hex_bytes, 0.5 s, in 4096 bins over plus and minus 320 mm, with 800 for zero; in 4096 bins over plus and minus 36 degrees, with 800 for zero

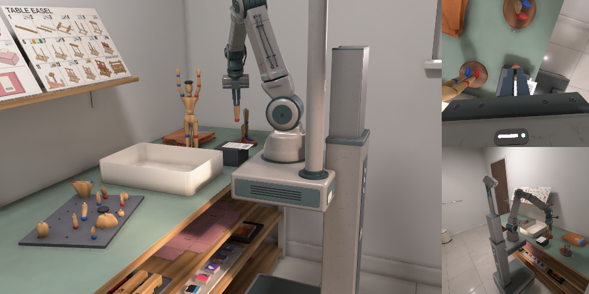R 58 321 1835, 2 97 23, 100 0 -8, 5. Base. Camera 564, -1 27 96, 100 3 0

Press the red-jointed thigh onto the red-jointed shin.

AD789897E7C47FC91CFEF800800800
